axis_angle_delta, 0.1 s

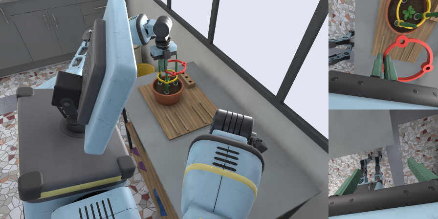R 345 -261 435, 0 0 -100, 0 -100 0, 110. L 490 363 335, 0 -1 -100, 100 0 0, 6. Base. Camera 119 -459 986, 28 63 -72, 91 -42 -1

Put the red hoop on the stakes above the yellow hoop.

right position: 0.0 0.1 0.0
left position: 1.0 5.2 0.8; rotation: 0.93 -0.25 0.27 0.2; gripper: 0.0
base: 0.0 0.0 0.0
